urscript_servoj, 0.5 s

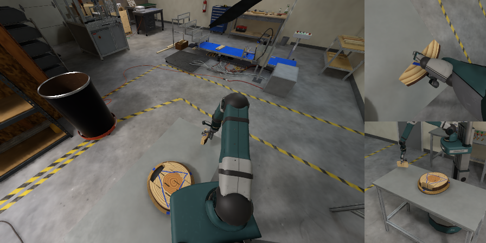R joints 17 61 90 34 13, 515 -113 122, -59 31 -74, 64 -37 -67, 0, tips 83 74 81, 22 52 77, 5 42 80. Torso joints 847. Base. Camera 17 164 976, 65 -8 -76, -12 -99 0
servoj([0.2900, 1.0575, 1.5774, 0.5969, 0.2212])
rq_move(255)
set_thumb([0.083, 0.074, 0.081])
set_index([0.022, 0.052, 0.077])
set_middle([0.005, 0.042, 0.080])
set_torso([0.847])
set_base([0.000, 0.000, 0.0000])

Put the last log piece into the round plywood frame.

servoj([0.0356, 1.0011, 1.7352, 0.5673, -0.3571])
set_thumb([0.075, 0.079, 0.082])
set_index([0.022, 0.052, 0.076])
set_base([0.000, 0.000, 0.0001])
